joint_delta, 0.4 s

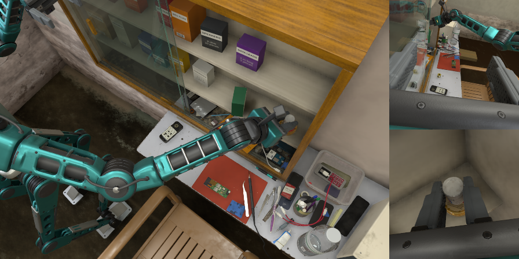R joints 38 53 -7 51 -123 38 -14, 604 -670 225, 82 -27 -51, -32 -95 0, 26. L joints 36 18 -23 119 -91 63 -24, 402 -30 420, 9 -99 -7, -100 -9 3, 94. Torso joints 140. Camera 182 -783 960, 29 36 -89, 66 -75 -9

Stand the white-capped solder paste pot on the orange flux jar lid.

R502497499492502495493492
